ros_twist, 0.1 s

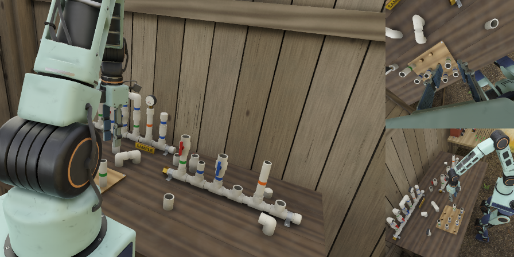R 402 230 195, -1 -1 -100, -27 -96 1, 46. Base. Camera -177 -302 564, 85 36 -37, 43 -89 12

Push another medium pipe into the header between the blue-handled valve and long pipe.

twist: {linear: {x: -0.058, y: 0.062, z: -0.124}, angular: {x: 0.01, y: -0.02, z: 0.06}}
gripper: {position: 0.046}
cmd_vel: {linear: {x: 0.000, y: 0.000}, angular: {z: 0.00}}
